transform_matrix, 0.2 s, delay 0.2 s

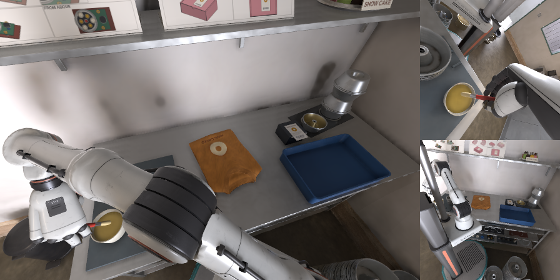R -46 626 1047, -15 27 -95, -54 -83 -15, 7, tips 21 51 176, 33 82 177, 9 79 178, -14 61 79, -31 59 72. Base. Head 26 50. Camera 8 194 1645, 58 28 -77, 44 -90 0
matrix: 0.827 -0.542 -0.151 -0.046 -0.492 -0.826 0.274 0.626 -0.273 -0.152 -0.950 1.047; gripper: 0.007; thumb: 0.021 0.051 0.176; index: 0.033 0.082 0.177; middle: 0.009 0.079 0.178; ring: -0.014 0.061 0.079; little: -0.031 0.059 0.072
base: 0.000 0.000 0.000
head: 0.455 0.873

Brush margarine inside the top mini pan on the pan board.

matrix: 0.881 -0.470 -0.061 -0.039 -0.426 -0.843 0.329 0.625 -0.206 -0.264 -0.942 1.037; gripper: 0.000; thumb: 0.022 0.068 0.170; index: 0.032 0.074 0.174; middle: 0.008 0.070 0.174; ring: -0.014 0.062 0.079
